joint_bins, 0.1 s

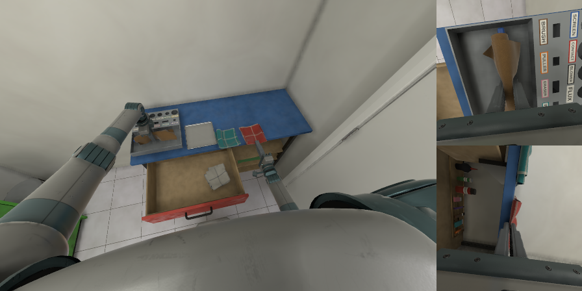R joints -7 10 4 67 -7 27 107, 587 -365 783, 100 0 -6, 6 0 100, 4. L joints 51 15 -49 39 44 -73 -74, 749 268 805, 7 0 -100, 100 1 7, 17. Torso joints 897. Base. Head -12 58. Camera 123 -14 1607, 51 -11 -85, -21 -98 0

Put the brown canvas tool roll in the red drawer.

126 129 127 136 129 120 129 4 128 130 128 134 128 124 130 16 128 128 128 128 128 128
